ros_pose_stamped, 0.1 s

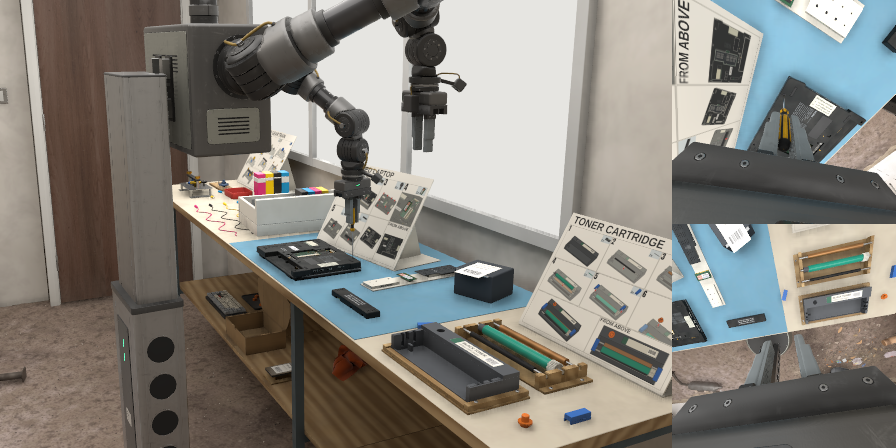R 449 -291 1242, 0 0 -100, -1 -100 0, 30. L 556 204 956, 0 0 -100, -97 -24 0, 14. Base. Camera -498 -1609 1457, 47 85 -24, 88 -48 0
right_pose: {position: {x: 0.4487, y: -0.2909, z: 1.2416}, orientation: {x: 1.000, y: -0.003, z: 0.001, w: 0.000}}
right_gripper: {position: 0.0299}
left_pose: {position: {x: 0.5562, y: 0.2044, z: 0.9562}, orientation: {x: 0.787, y: -0.616, z: 0.001, w: 0.000}}
left_gripper: {position: 0.0136}
base: {forward: 0.0000, left: 0.0000, turn_left: 0.000}

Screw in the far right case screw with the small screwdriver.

right_pose: {position: {x: 0.4492, y: -0.2906, z: 1.2415}, orientation: {x: 1.000, y: -0.003, z: 0.001, w: 0.000}}
left_pose: {position: {x: 0.5582, y: 0.2056, z: 0.9541}, orientation: {x: 0.608, y: -0.794, z: 0.001, w: 0.001}}
left_gripper: {position: 0.0000}
